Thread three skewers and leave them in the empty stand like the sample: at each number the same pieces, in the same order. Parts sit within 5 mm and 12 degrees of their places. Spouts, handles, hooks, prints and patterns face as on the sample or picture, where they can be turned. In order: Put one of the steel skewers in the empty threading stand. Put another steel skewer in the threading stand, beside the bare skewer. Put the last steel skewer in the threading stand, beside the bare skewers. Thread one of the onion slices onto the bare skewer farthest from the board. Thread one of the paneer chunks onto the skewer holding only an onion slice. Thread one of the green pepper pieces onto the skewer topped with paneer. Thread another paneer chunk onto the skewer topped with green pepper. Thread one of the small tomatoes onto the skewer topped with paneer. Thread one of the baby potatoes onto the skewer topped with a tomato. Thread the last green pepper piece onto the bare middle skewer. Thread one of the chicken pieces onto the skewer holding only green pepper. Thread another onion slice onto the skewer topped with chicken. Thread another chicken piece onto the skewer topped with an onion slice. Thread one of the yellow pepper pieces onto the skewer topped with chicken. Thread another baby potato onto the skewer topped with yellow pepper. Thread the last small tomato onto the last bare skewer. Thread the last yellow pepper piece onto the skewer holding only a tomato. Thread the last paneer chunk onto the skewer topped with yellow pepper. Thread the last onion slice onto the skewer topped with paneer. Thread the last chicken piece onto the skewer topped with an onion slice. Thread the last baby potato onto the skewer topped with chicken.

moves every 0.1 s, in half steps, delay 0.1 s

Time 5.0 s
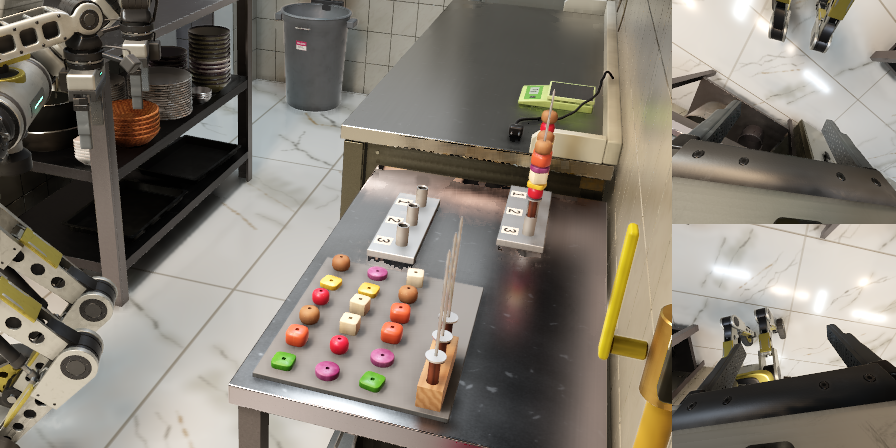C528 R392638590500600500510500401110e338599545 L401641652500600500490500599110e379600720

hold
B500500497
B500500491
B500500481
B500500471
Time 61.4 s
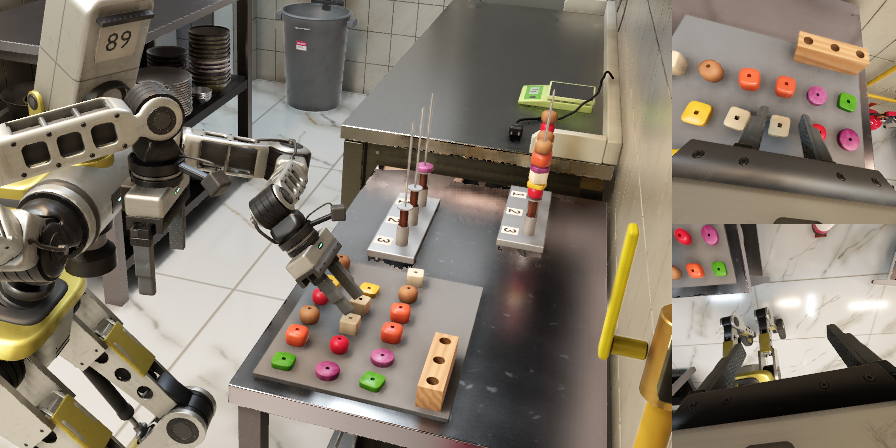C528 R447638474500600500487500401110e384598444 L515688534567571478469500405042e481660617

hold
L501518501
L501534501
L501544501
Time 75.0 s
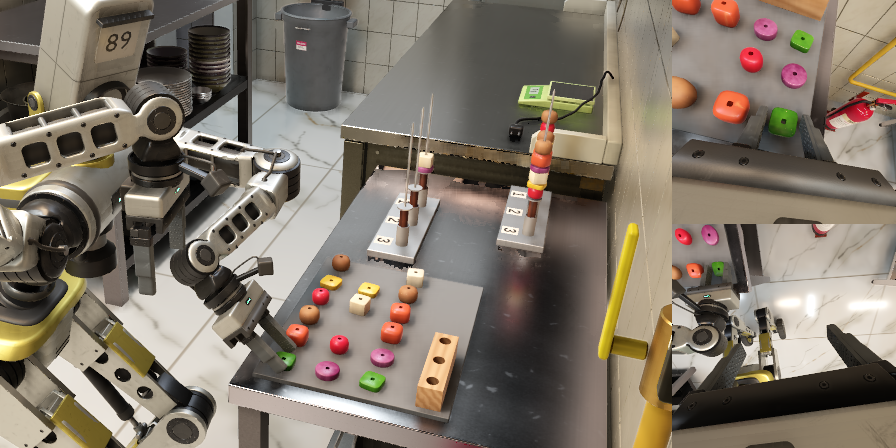C528 R447638475500600500487500401110e384599444 L488700509569571484476500403044e478651584

hold
L500500500500500500497
hold
L500500500500500500497
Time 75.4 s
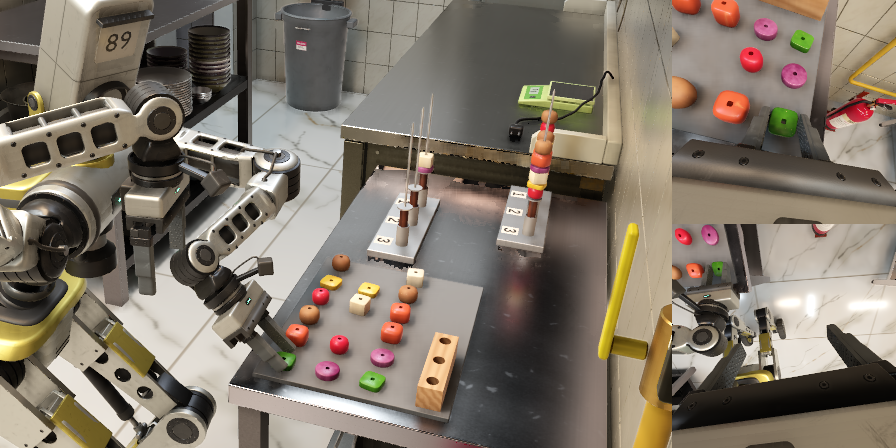C528 R447638475500600500487500401110e384599444 L488700509569571484477500403038e478651584

hold
L500500500500500500497
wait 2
L500496500500500500497
L500474500
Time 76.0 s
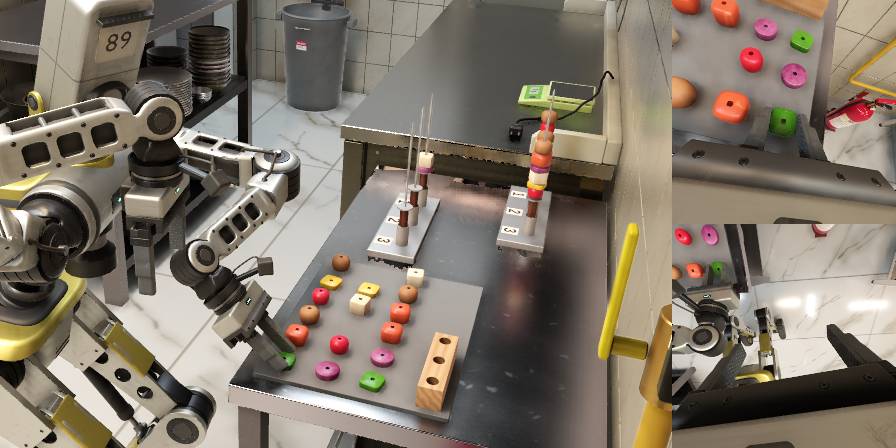C528 R447638475500600500487500401110e384599444 L488700509569571484477500403034e478651584

L500446503
L505422515
L512412534
L522420559
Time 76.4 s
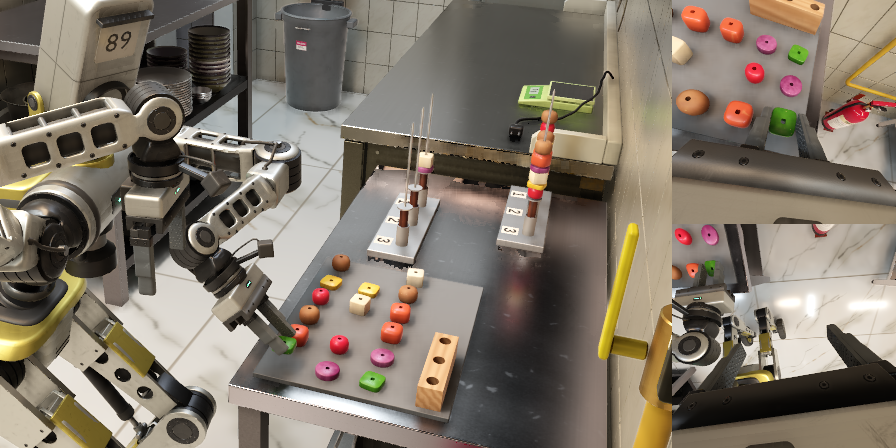C528 R447638474500600500487500401110e384599444 L488689510569571483476500403033e478646585

L527436580500502500500
L530452594
L533462599
L534466601
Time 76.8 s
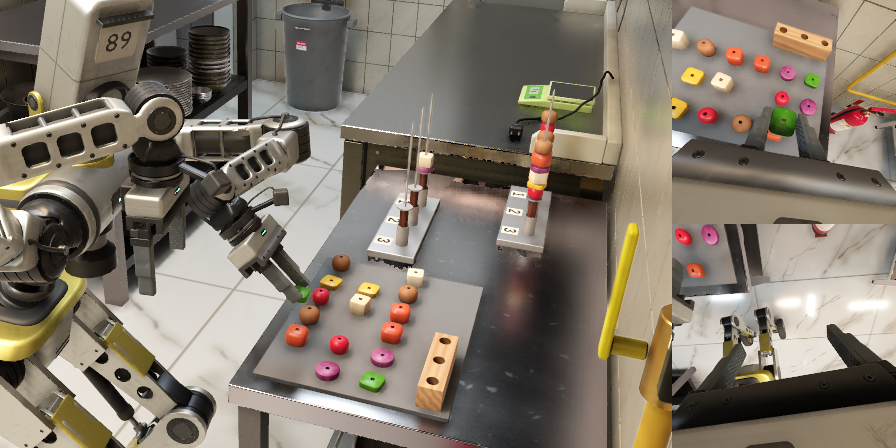C528 R447638475500600500487500401110e384599444 L493675525569570482475500403033e482639602

L534466601500500500500
L533466599
L533466599
L533466599e462492610
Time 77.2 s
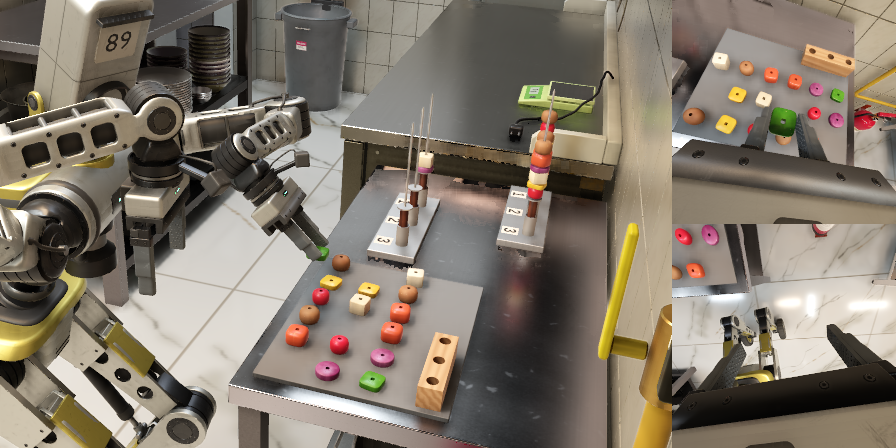C528 R447638475500600500487500401110e384599444 L501668547569571482475500403033e480638626

L534466601500502500500
L534466601
L533466599
L533466599
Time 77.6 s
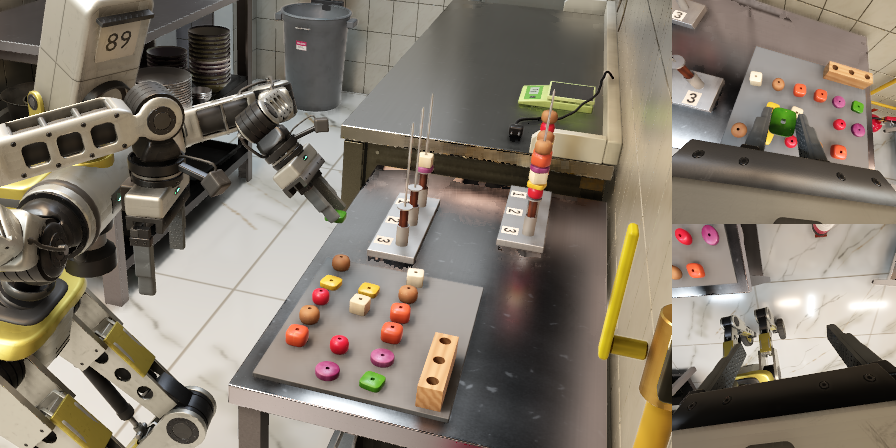C528 R447638475500600500487500401110e384598444 L508660568568570481474500403033e470637649

L534466601
L534466601501502501500
L534466601
L536466599
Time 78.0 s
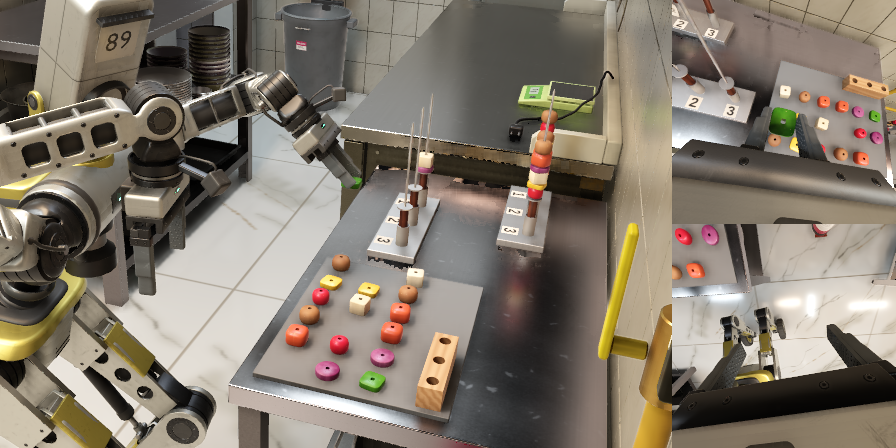C528 R447638475500600500487500401110e384598444 L515653590568571481473500404033e458639665

L536466599e449500537
L538466599501500499500
L540466598
L543466598
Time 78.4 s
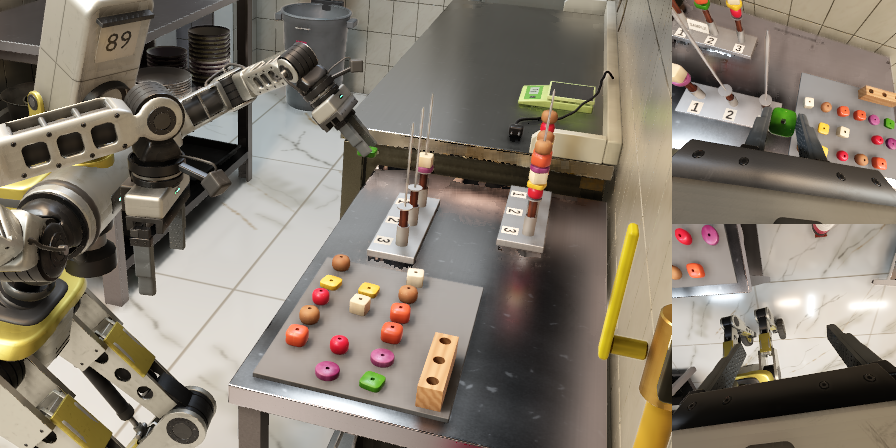C528 R447638475500600500487500401110e384599444 L523646611568571481473500404033e447640673

L544466596500502500500
L544466596
L545466595
L547466593
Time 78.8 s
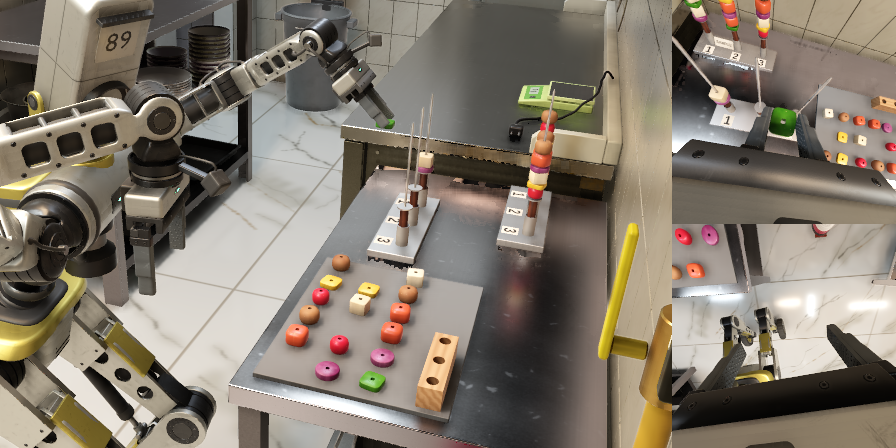C528 R447638475500600500487500401110e384599444 L532638632568571480472500404033e444640674

L547466593
L547468593501500499500
L545470586
L537474568
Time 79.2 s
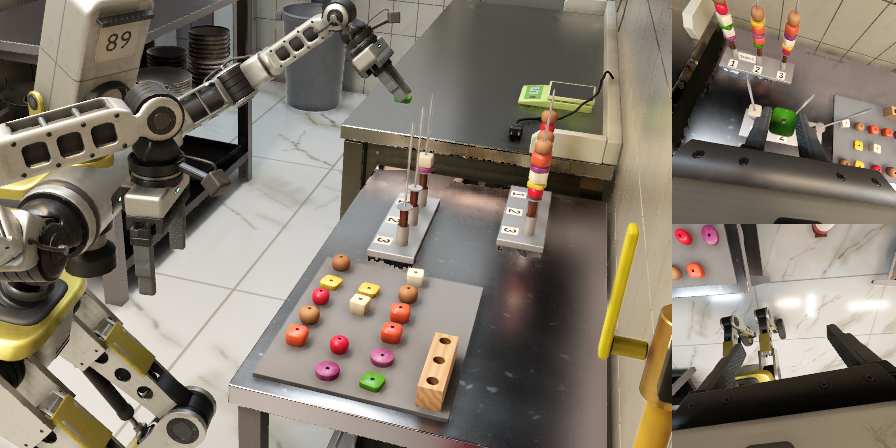C528 R447638475500600500487500401110e384599444 L542631652568571479471500404033e449637671

L527480550
L515488528
hold
hold
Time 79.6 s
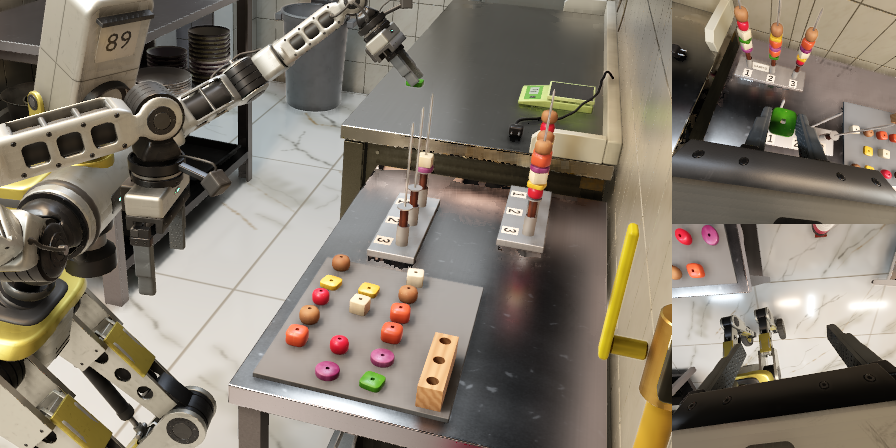C528 R447638475500600500487500401110e384599444 L548627663568571479471500404033e455632666

hold
hold
L528502491500500500496
L555506483
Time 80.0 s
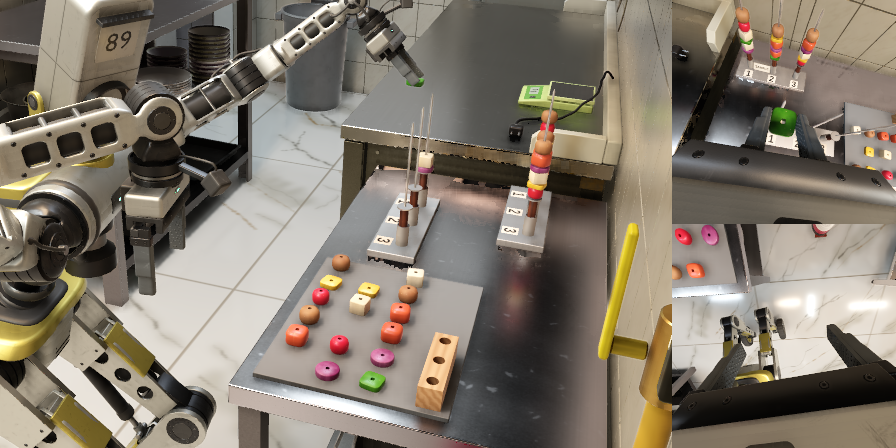C528 R447638475500600500487500401110e384598444 L548627663568571480471500404033e455632666

L553508481
L532508489
L513508498
L504514498
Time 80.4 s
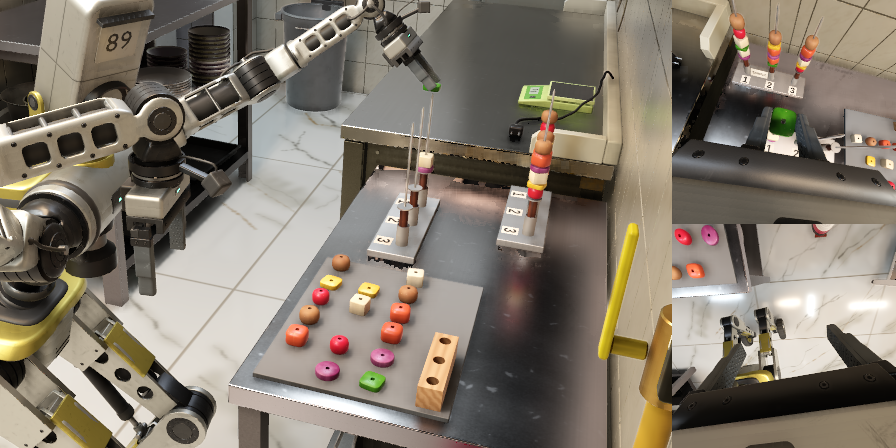C528 R447638475500600500487500401110e384598444 L558629660568571480471500404033e461629658

L500518500
L499522501
L500526503
L502536504
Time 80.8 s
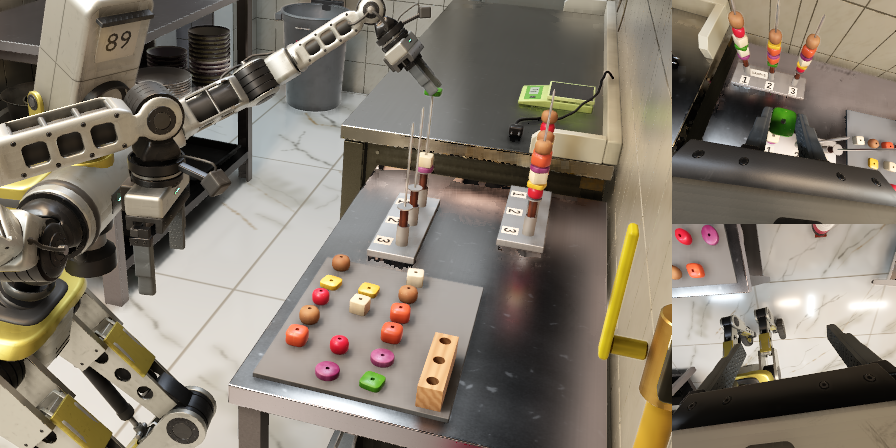C528 R447638474500600500487500401110e384598444 L558631659569570480471500404033e461632660

L503534503
L503530503
hold
hold
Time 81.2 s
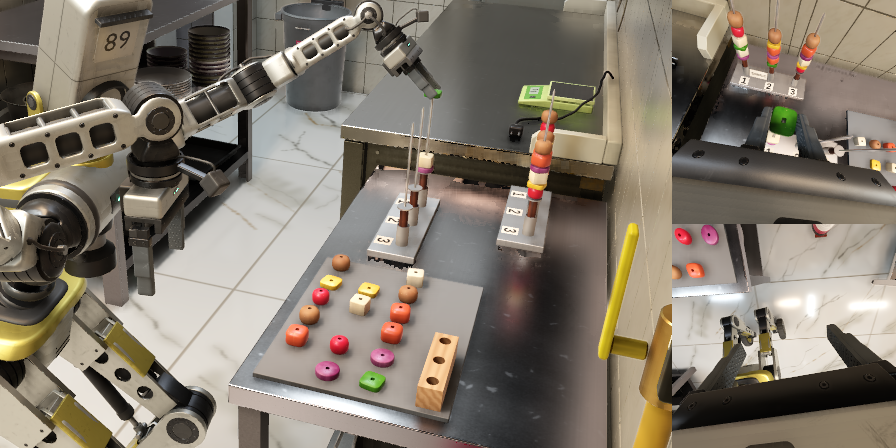C528 R447638474500600500487500401110e384598444 L558633659570569479471500404033e460634662

L502512504502500507492
L503502503502500507510
L503500500
hold
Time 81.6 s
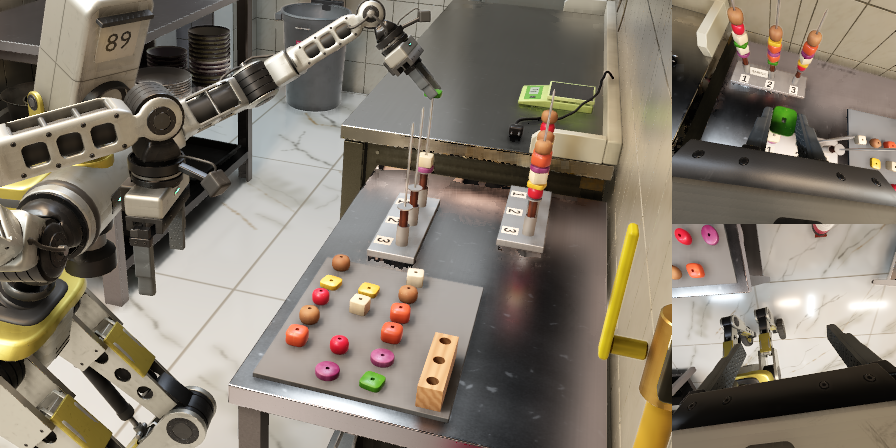C528 R447638475500600500487500401110e384599444 L559633660568571480471500404042e460633660

hold
L500498500499500499500
L500488500495504485500
L500478500491506472500e467524538
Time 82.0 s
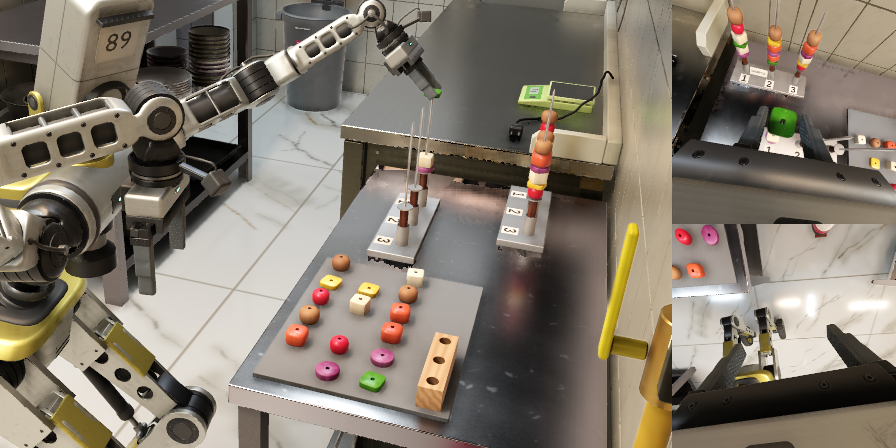C528 R447638474500600500487500401110e384598444 L559633659569570479471500404043e461632660

L501476501489506465500
L504478498489506465492
L503488497488508466500
L503494497486508465500
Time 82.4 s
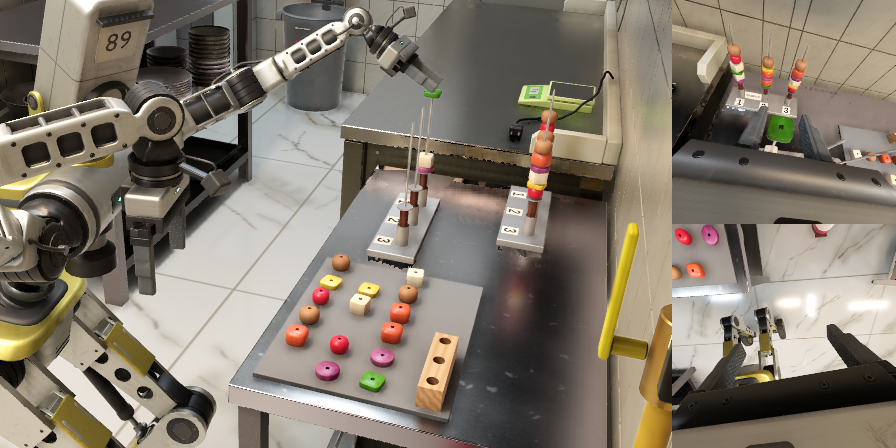C528 R447638475500600500487500401110e384598444 L559628659582549471466500406035e454638668

L503498500486508465492
L501498499486506465500
L499500499486506465492
L497502500486506468500
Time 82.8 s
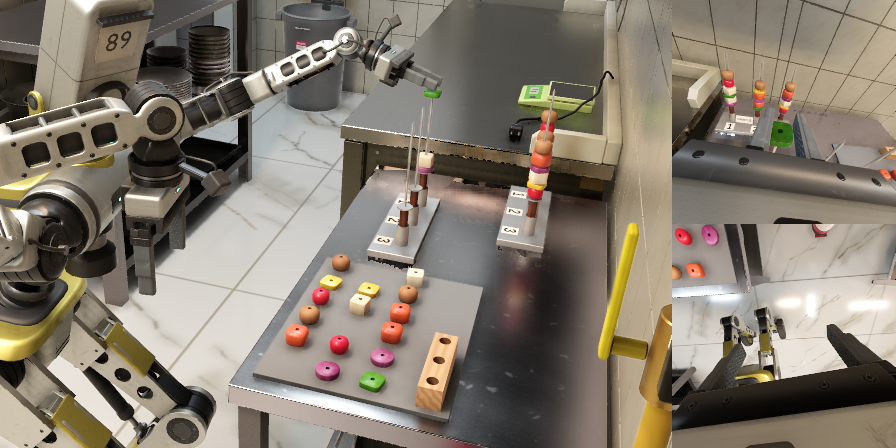C528 R447638475500600500487500401110e384599444 L559628659590523463462500408019e447646673

L499508501491504480497
L501512501
L503516500
L504522498
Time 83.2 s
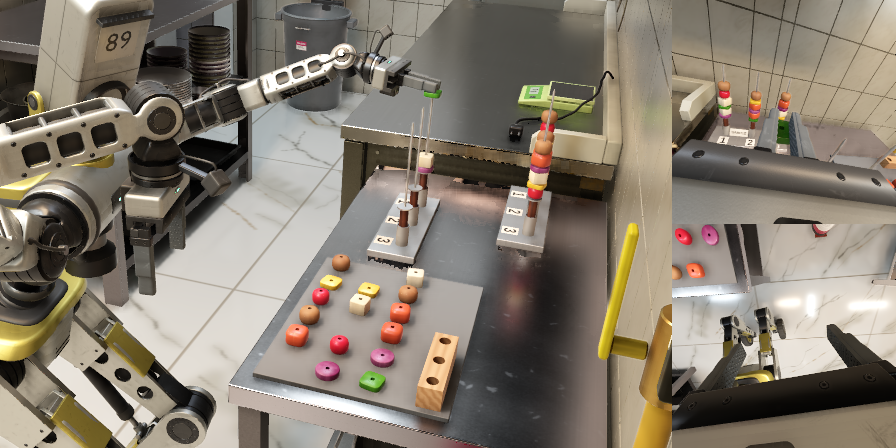C528 R447638475500600500487500401110e384599444 L559629659591510460460500408016e442650676

L504536498501500501500
L504554501
L504582501
L506598500
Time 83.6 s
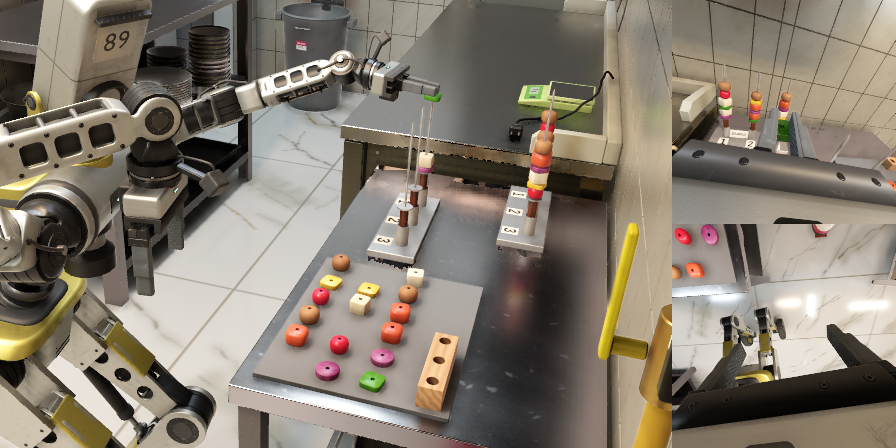C528 R447638474500600500487500401110e384598444 L559632659592507460460500408016e441652676

L507602498
L507602498
L504604498
L504604498
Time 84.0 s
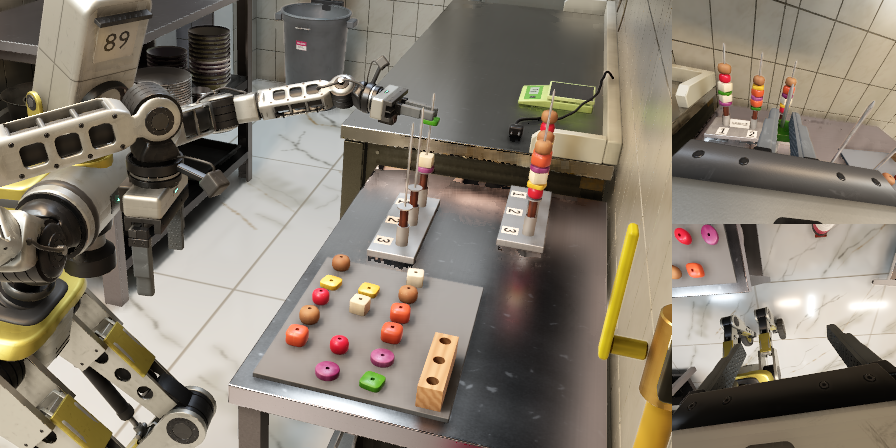C528 R447638474500600500487500401110e384599444 L559647660592507460460500408016e439656677

L504604498
L504602498
L504588498
L504570498
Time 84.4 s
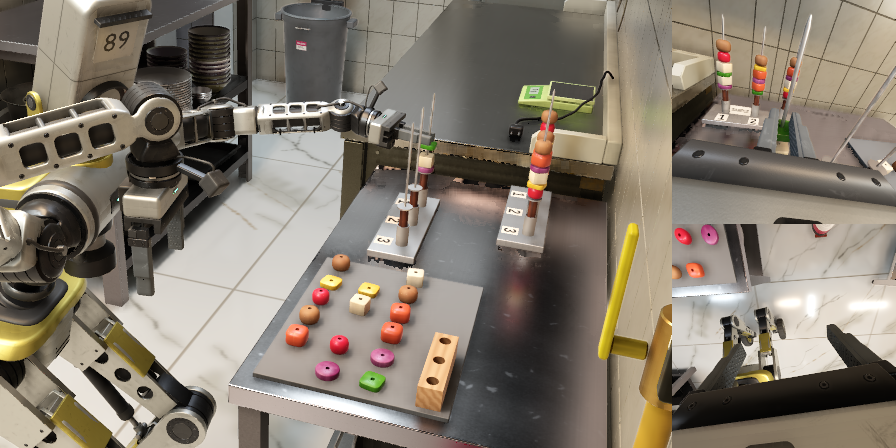C528 R447638474500600500487500401110e384599444 L559661660591507460460500408016e437661677

L504550498
hold
L504538498
hold
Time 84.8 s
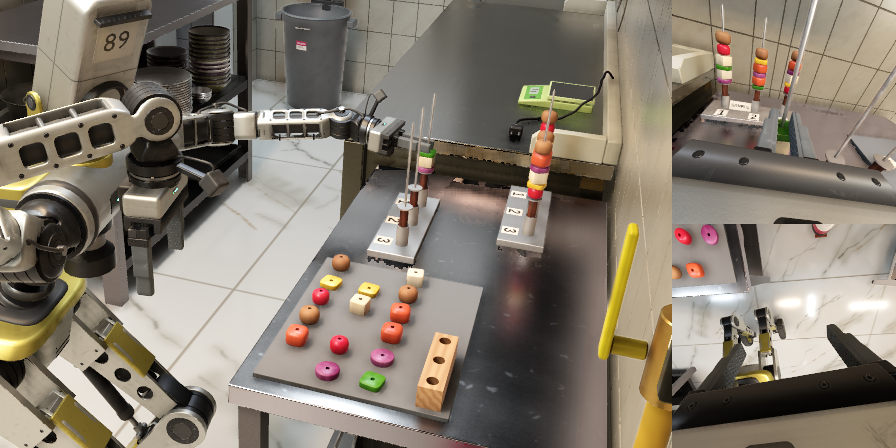C528 R447638474500600500487500401110e384598444 L559664660591507460460500408016e437664676

L503534497
L499516499
L496498499503502508530
L496494499
L497494500
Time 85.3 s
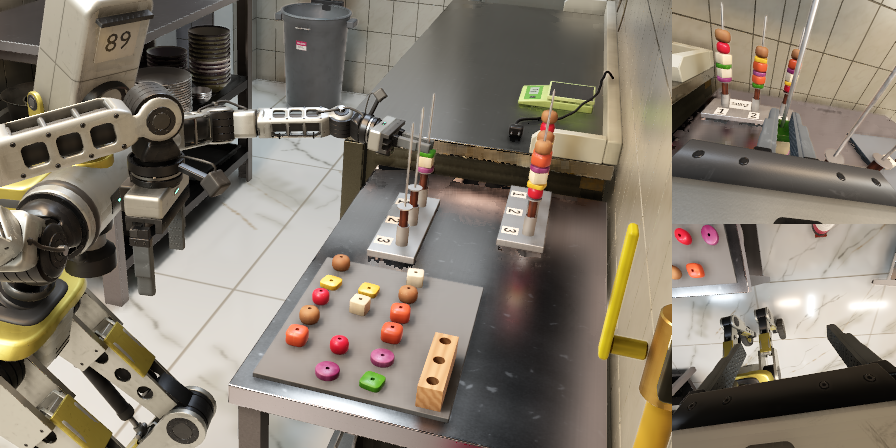C528 R447638475500600500487500401110e384599444 L559664659591509460460500408021e437662677

hold
L500500500500500500500
hold
hold
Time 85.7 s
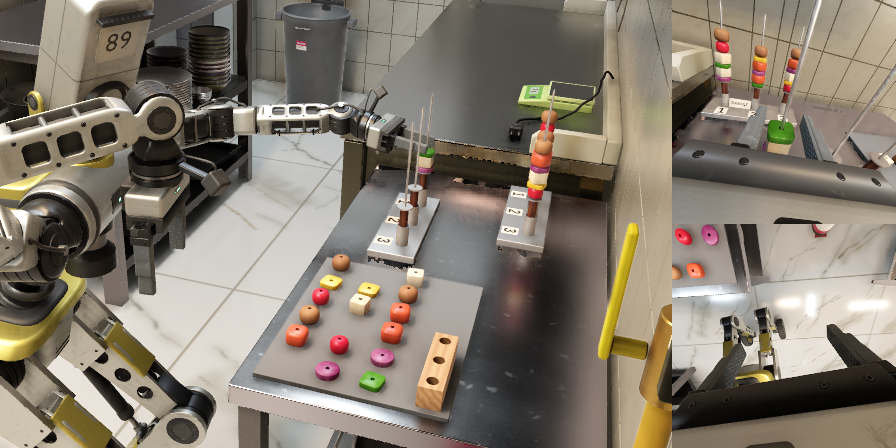C528 R447638475500600500487500401110e384598444 L559663660591510460459500409046e437661677

L479496508504500507500
L457492517508500515500
L446488523511500524500
L444496519512500531500
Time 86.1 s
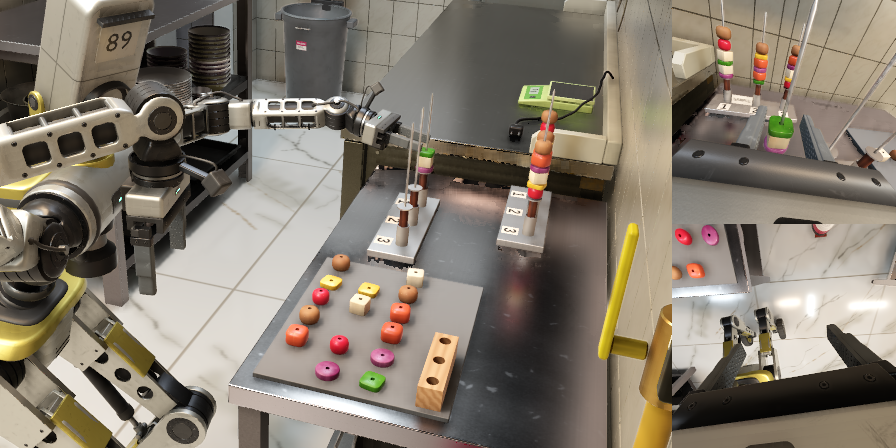C528 R447638475500600500487500401110e384598444 L554662661590516460460501408046e432657679

L442500509514500535500
L442504492515500536500
L451510468514500535500
L460518449512500531500
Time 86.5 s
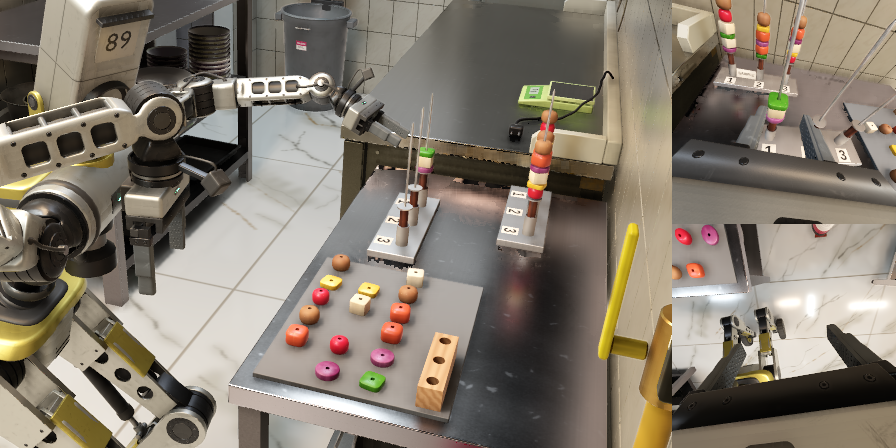C528 R447638475500600500487500401110e384598444 L542662663583541463459500409046e425648682

L465524426512502528500
L466526408512502528496
L467528398512500528500
L467528398511500524500
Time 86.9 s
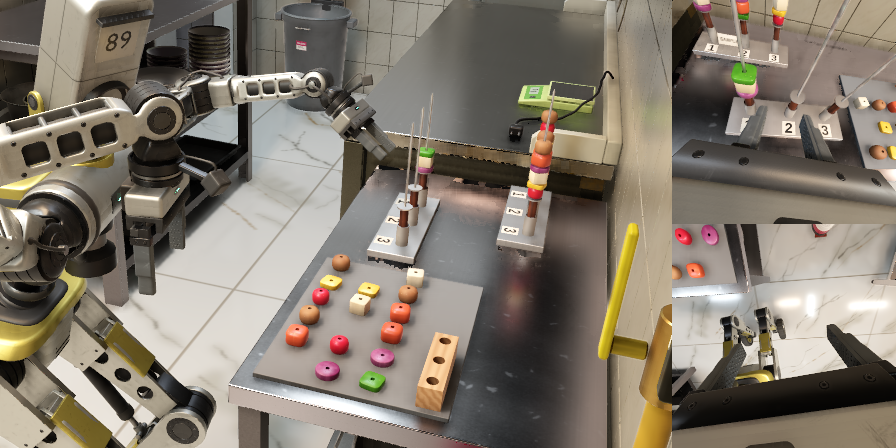C528 R447638475500600500487500401110e384598444 L534666648572561467459500409042e426648682

L470526398506500514500
L473526395e532512489
L477524393499502501500
L481522392
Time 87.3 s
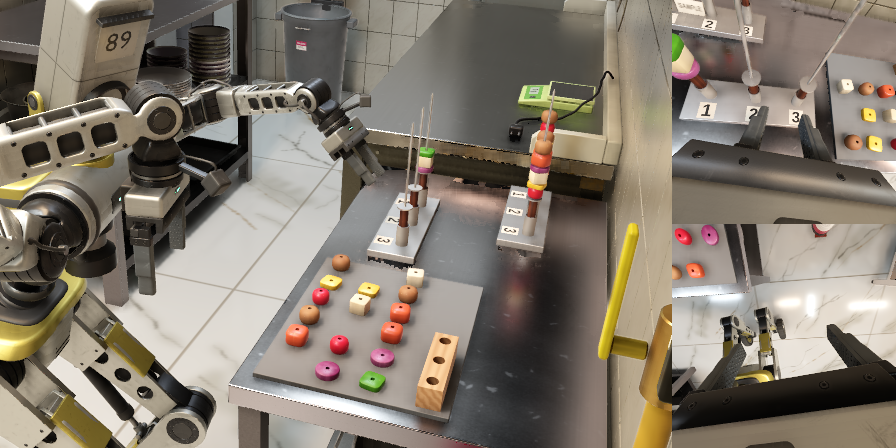C528 R447638475500600500487500401110e384598444 L527672626565571472459501409042e433652680

L484524392
L485524390
L490522391500502500500
L492524391
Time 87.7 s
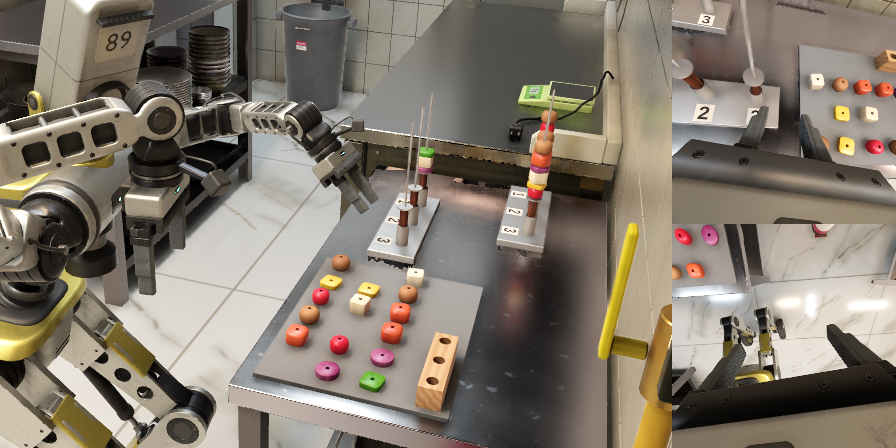C528 R447638475500600500487500401110e384598444 L523677603564571471458500409042e445658674

L494524390
L494524390
L495522391e567522420
L497522393
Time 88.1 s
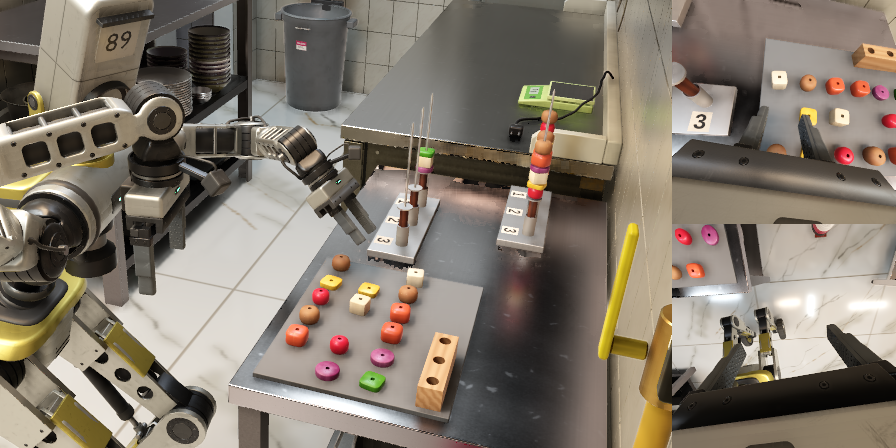C528 R447638475500600500487500401110e384598444 L521682580564571470457500409042e460666659

L495522394500502500500
L494520401
L496516419
L497512442
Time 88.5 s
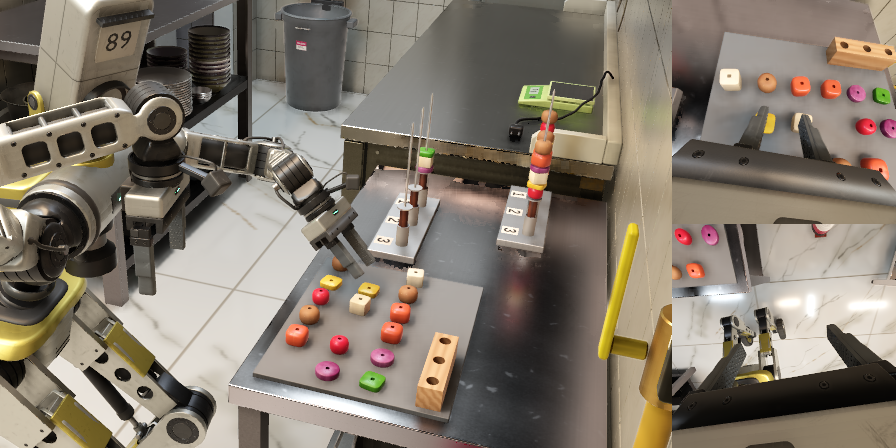C528 R447638475500600500487500401110e384598444 L520686557564571470457500410042e472670641

L498506468
hold
hold
hold
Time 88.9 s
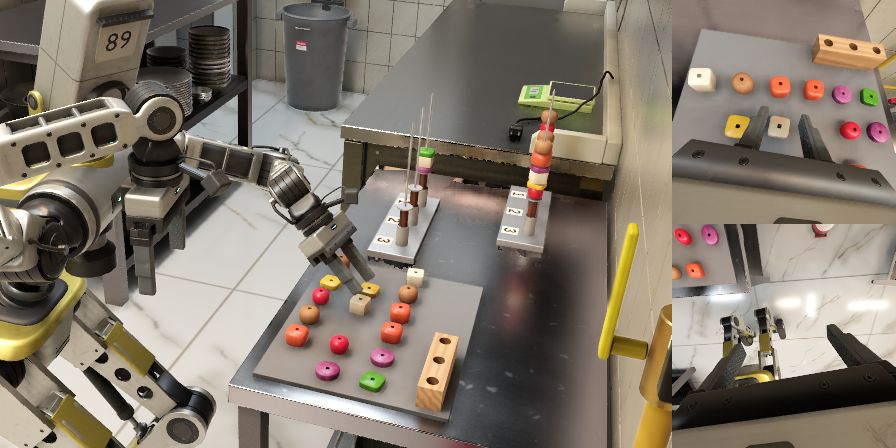C528 R447638475500600500487500401110e384598444 L520688549564571470457501410042e474671633

hold
L500518503500498500500
L500534503500496500500
L499544501
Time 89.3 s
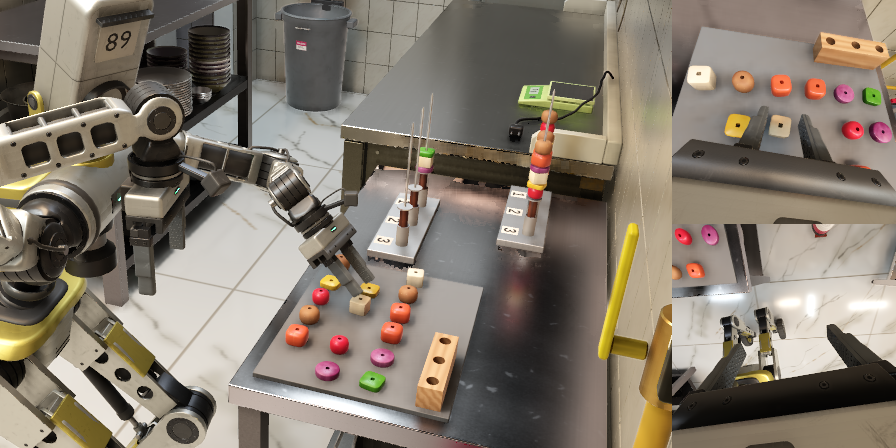C528 R447638475500600500487500401110e384598444 L520690549564571470458500409042e474672634

L500542500
L500536500500498500500
L500524500
L500512500
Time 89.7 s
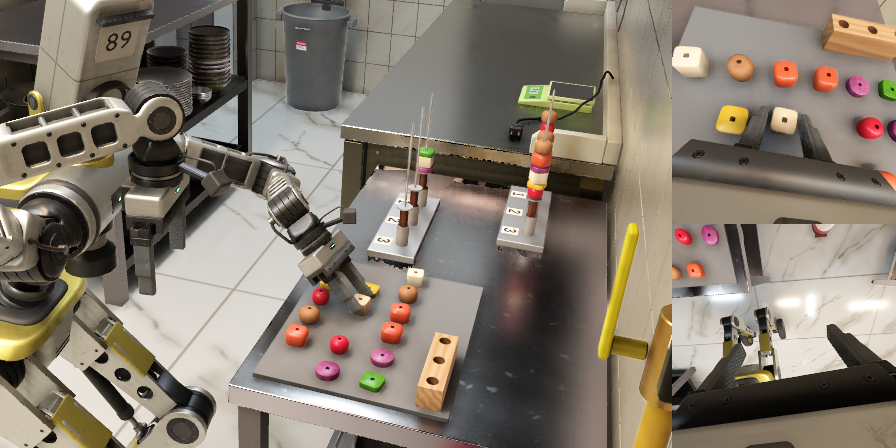C528 R447638475500600500487500401110e384598444 L520698549565571471459500409042e472676634

hold
hold
L500500500500500500497
hold
L500500500500500500497
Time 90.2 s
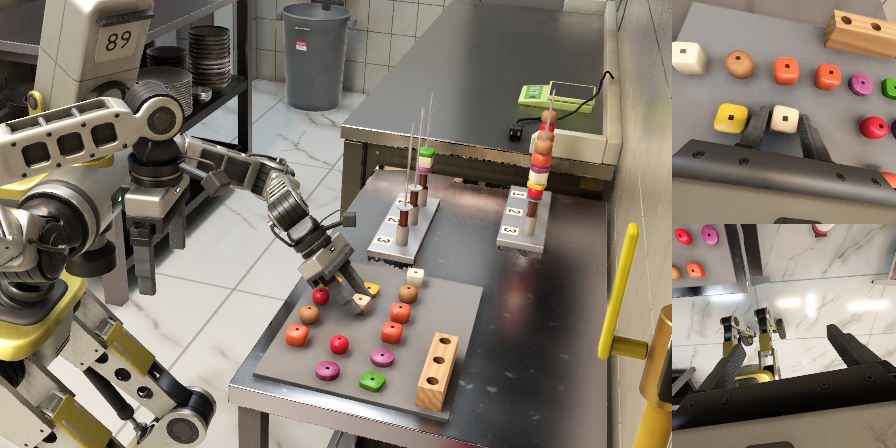C528 R447638475500600500487500401110e384598444 L520699549565571471459500409039e472677634

hold
L500500500500500500497
hold
L500500500500500500497
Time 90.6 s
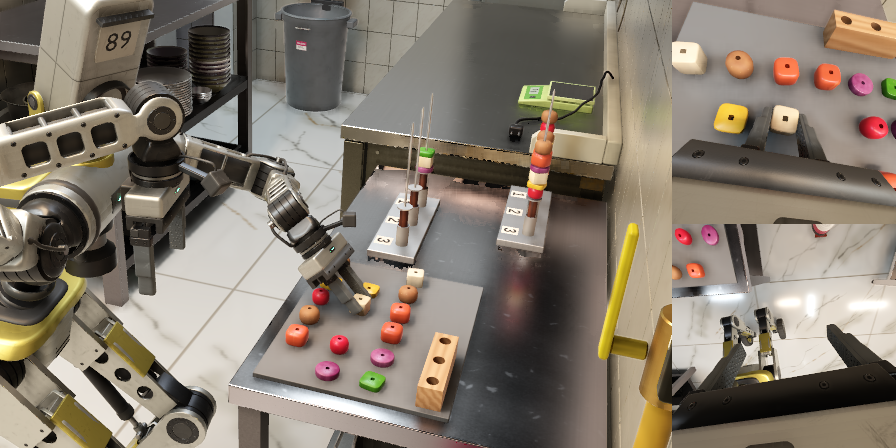C528 R447638475500600500487500401110e384598444 L520699549565571471459500409033e472677634

hold
L500496500500500500497
L500472500
L500444503
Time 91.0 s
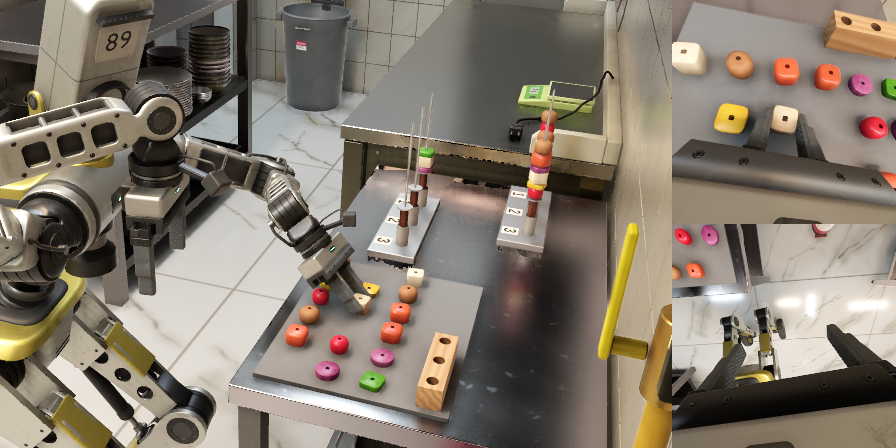C528 R447638475500600500487500401110e384598444 L520698550565571471459500409031e472677634

L499420516
L501408534
L503412561500498500500e498450542
L505428582500496500500
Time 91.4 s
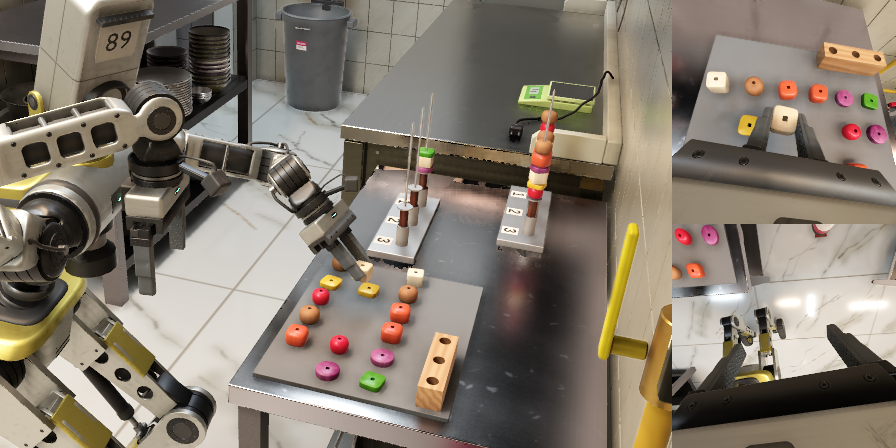C528 R447638475500600500487500401110e384598444 L520681555565571471459500409030e474670636

L506442596
L504450600500498500500
L505452603500496500500
L506454605
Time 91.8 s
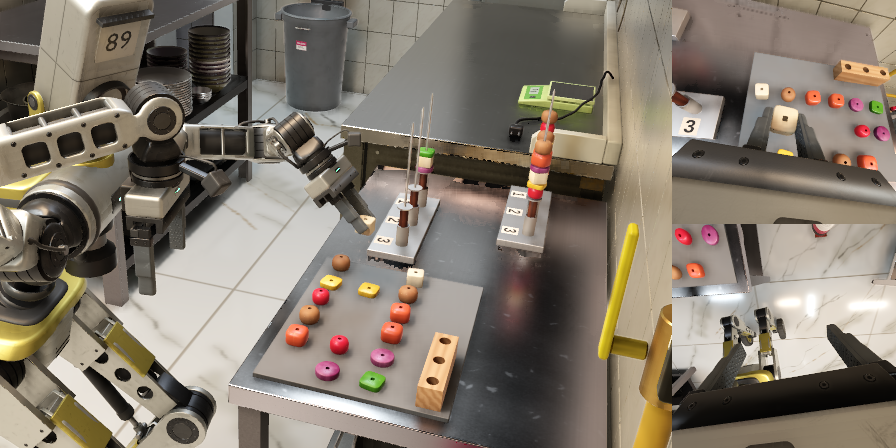C528 R447638475500600500487500401110e384598444 L521669575565570473461500408030e468662650

L506454605500496500500
L509454604
L512454604500496500500
L516454603500496500500
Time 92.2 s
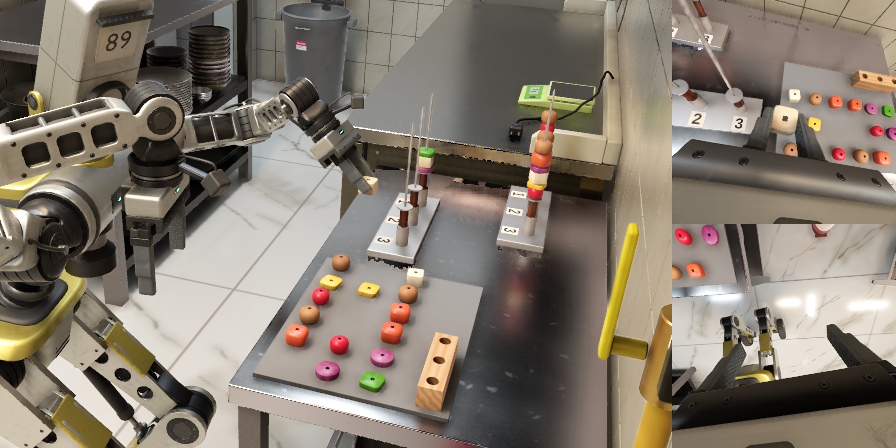C528 R447638475500600500487500401110e384599444 L523659597566570474464500407030e457657664

L520452601501496501500
L526452601501496501500
L530454600500496500500
L534454598500496500500
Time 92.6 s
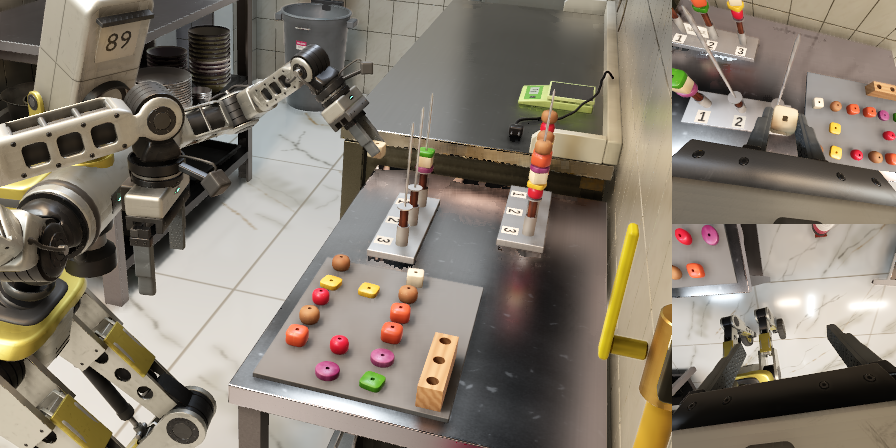C528 R447638475500600500487500401110e384598444 L528649619566571476466500406030e449653671

L540454595500496500500
L544452593500496500500
L547452593501496499500
L547454593501496499500
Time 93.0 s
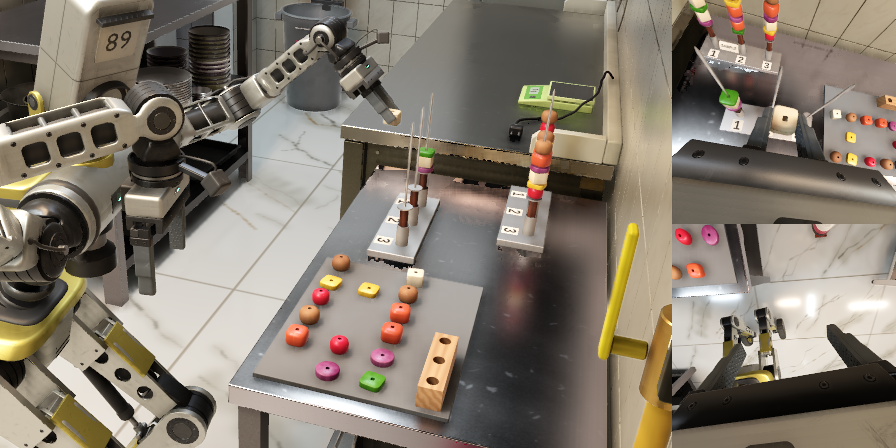C528 R447638475500600500487500401110e384598444 L536639639567571477468499405030e450649671

L545456589501496499500
L544456585
L536464570
L527474550500496500500
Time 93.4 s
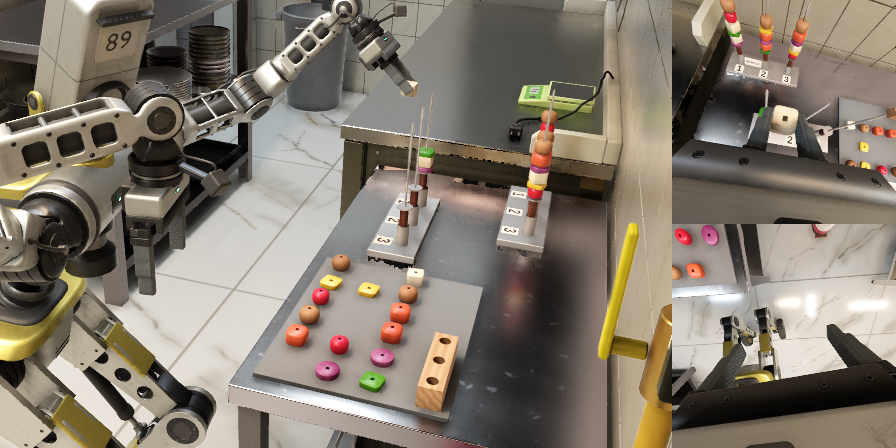C528 R447638475500600500487500401110e384598444 L546629658567571478470499405030e457642666

L516486526
L506494508503498500500
hold
L500500500
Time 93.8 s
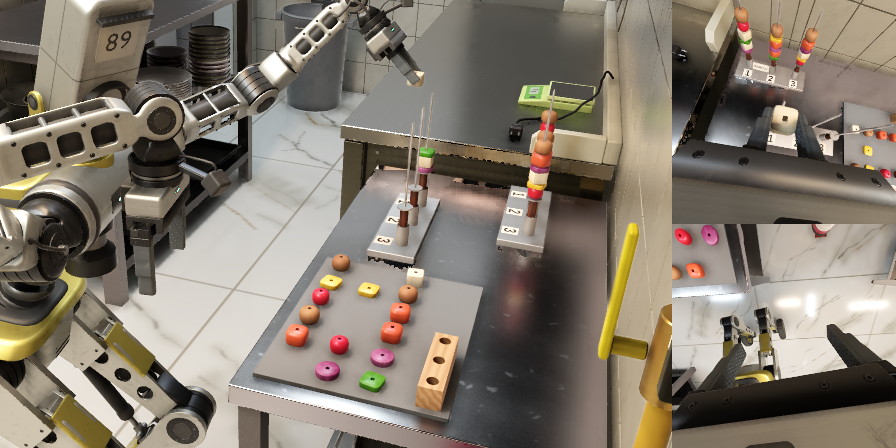C528 R447638475500600500487500401110e384598444 L548627663567571479471500404030e460637662

L506502500
L529502492
L550504484
L549506483
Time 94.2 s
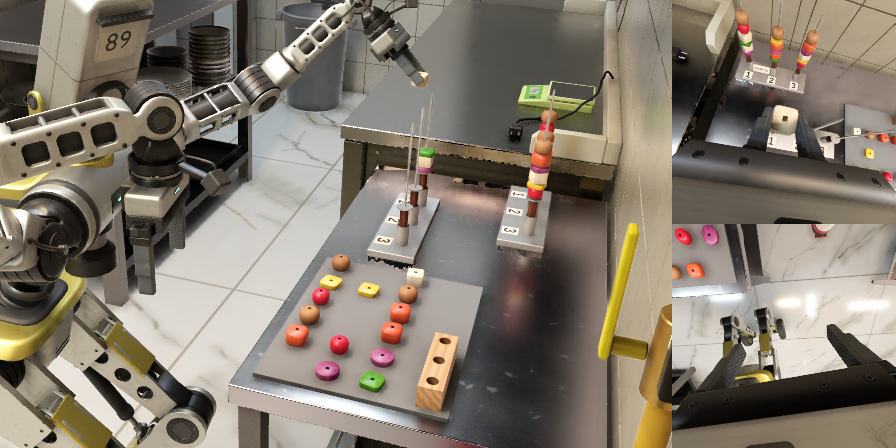C528 R447638475500600500487500401110e384598444 L552627662568571480471500404030e461636660

L531508491
L514510497
L506514500
L500518500
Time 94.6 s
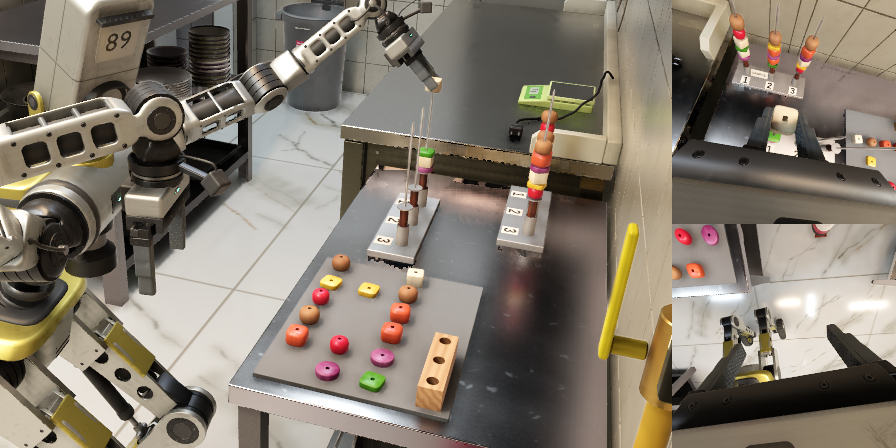C528 R447638475500600500487500401110e384598444 L558629660567571480471500404030e465633655

L499524499
L500538500
L501552501
L500564503
